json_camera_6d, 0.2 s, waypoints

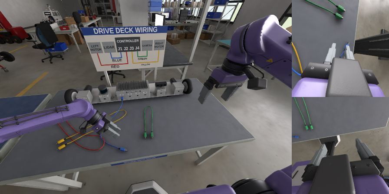R 271 5 388, 0 73 68, 99 -11 12, 94. L -156 190 518, 62 66 42, 12 44 -89, 30. Base. Camera 1378, 0 -73 -68
{"right": {"position": [0.271, 0.005, 0.388], "rotation": [-0.160, -0.676, 0.720, 0.987, -0.109, 0.117], "gripper": 0.094}, "left": {"position": [-0.156, 0.190, 0.518], "rotation": [0.773, -0.604, -0.194, 0.122, 0.442, -0.889], "gripper": 0.030}, "base": [0.000, 0.000, 0.000]}

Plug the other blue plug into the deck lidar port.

{"right": {"position": [0.272, 0.005, 0.388], "rotation": [-0.160, -0.676, 0.719, 0.987, -0.109, 0.117], "gripper": 0.094}, "left": {"position": [-0.141, 0.231, 0.484], "rotation": [0.787, -0.314, -0.532, -0.222, 0.659, -0.718], "gripper": 0.030}, "base": [0.001, 0.000, 0.000]}
